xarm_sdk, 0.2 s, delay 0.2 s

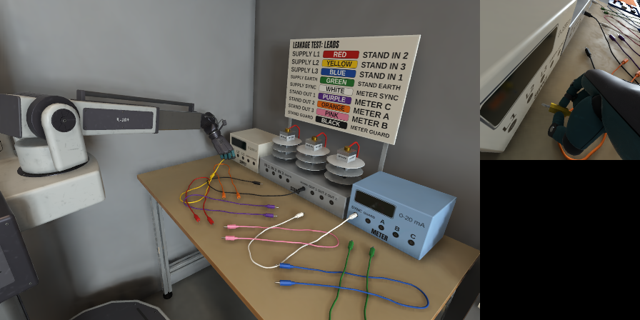R 808 84 37, 36 7 -93, -20 -97 -15, 0, tips 18 36 104, 19 59 104, 7 33 70, -8 28 63, -17 31 56. Base. Camera -107 -806 557, 69 62 -38, 67 -74 1
arm.set_servo_cartesian([808.5, 83.6, 37.0, -171.0, -19.7, -14.8])
arm.set_gripper_position(0)
arm.move_thumb(18.1, 36.4, 103.9)
arm.move_index(19.1, 59.0, 104.0)
arm.move_middle(6.8, 32.6, 69.7)
arm.move_ring(-7.7, 28.4, 63.3)
arm.move_little(-17.1, 31.2, 55.5)
base.move(0.0, 0.0, 0.0)

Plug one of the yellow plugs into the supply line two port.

arm.set_servo_cartesian([816.8, 83.4, 34.2, -171.1, -21.7, -19.3])
arm.set_gripper_position(3)
arm.move_thumb(19.0, 45.5, 98.6)
arm.move_index(20.1, 51.0, 99.8)
arm.move_middle(6.8, 32.8, 69.6)
arm.move_ring(-7.9, 28.4, 62.1)
arm.move_little(-16.1, 31.5, 56.1)
base.move(-0.1, 0.2, 0.0)
